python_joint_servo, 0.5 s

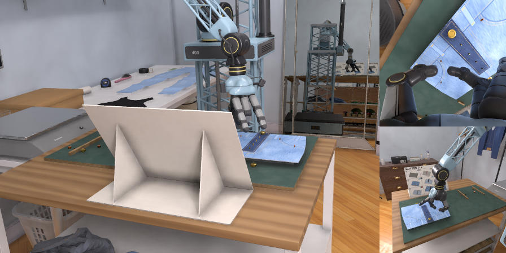R joints 9 55 48 117 -72 38 47, 586 295 78, 8 6 -100, 75 65 10, 20, tips 0 -23 158, 30 124 157, 0 20 161, -30 122 159. Torso joints 581. Base. Camera 1952 777 520, -86 -43 -29, -43 90 -7
arm.servo_j([0.153, 0.952, 0.835, 2.034, -1.258, 0.661, 0.817])
arm.gripper.move(0.020)
arm.move_thumb(0.000, -0.023, 0.158)
arm.move_index(0.030, 0.124, 0.157)
arm.move_middle(0.000, 0.020, 0.161)
arm.move_ring(-0.030, 0.122, 0.159)
torso.move(0.581)
base.move(0.000, 0.000, 0.000)

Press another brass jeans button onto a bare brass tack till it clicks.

arm.servo_j([0.369, 0.931, 0.797, 2.015, -1.196, 0.629, 0.722])
arm.move_ring(-0.030, 0.126, 0.156)
